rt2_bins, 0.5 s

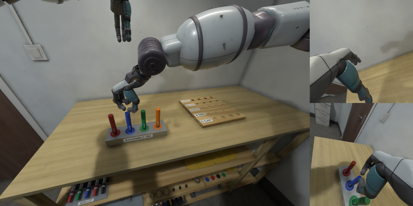R 647 -81 1000, -1 0 -100, 81 58 0, 3, tips 24 39 134, 27 71 136, 9 54 92. L 819 -144 1276, 0 0 -100, -100 0 0, 119, tips 22 14 152, 30 -130 154, 6 -130 154. Base. Camera 257 -37 1262, 78 -35 -52, -41 -91 0

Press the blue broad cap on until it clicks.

0 127 128 120 128 128 128 255 128 133 128 128 124 128 128 128 128 128 128 128 128 128 128 0 128 128 128 128 128 128 128 128 128 128 128 128
